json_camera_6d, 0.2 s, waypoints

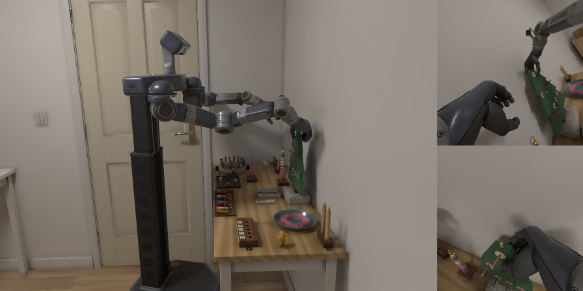R 377 -44 1568, 0 66 75, 100 -7 6, 28, tips 15 25 125, 21 68 126, 4 68 126, -13 68 122, -28 67 109. L 301 -140 1802, 40 89 -23, -53 43 73, 31, tips 15 -23 125, 21 -70 125, 4 -69 125, -13 -70 122, -27 -73 109. Base. Camera 664, -2 -97 -24
{"right": {"position": [0.377, -0.044, 1.568], "rotation": [-0.094, -0.746, 0.660, 0.996, -0.068, 0.064], "gripper": 0.028, "thumb": [0.015, 0.025, 0.125], "index": [0.021, 0.068, 0.126], "middle": [0.004, 0.068, 0.126], "ring": [-0.013, 0.068, 0.122], "little": [-0.028, 0.067, 0.109]}, "left": {"position": [0.301, -0.140, 1.802], "rotation": [-0.750, 0.170, -0.639, -0.528, 0.426, 0.734], "gripper": 0.031, "thumb": [0.015, -0.023, 0.125], "index": [0.021, -0.070, 0.125], "middle": [0.004, -0.069, 0.125], "ring": [-0.013, -0.070, 0.122], "little": [-0.027, -0.073, 0.109]}, "base": [0.000, 0.000, 0.000]}

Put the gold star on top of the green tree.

{"right": {"position": [0.377, -0.044, 1.568], "rotation": [-0.094, -0.745, 0.660, 0.996, -0.069, 0.064], "gripper": 0.032, "thumb": [0.015, 0.024, 0.125], "index": [0.021, 0.070, 0.126], "middle": [0.004, 0.070, 0.126], "ring": [-0.013, 0.071, 0.122], "little": [-0.028, 0.072, 0.109]}, "left": {"position": [0.301, -0.140, 1.802], "rotation": [-0.750, 0.171, -0.638, -0.528, 0.426, 0.735], "gripper": 0.032, "thumb": [0.015, -0.023, 0.125], "index": [0.021, -0.070, 0.125], "middle": [0.004, -0.069, 0.125], "ring": [-0.013, -0.070, 0.122], "little": [-0.027, -0.073, 0.109]}, "base": [0.000, 0.000, 0.000]}
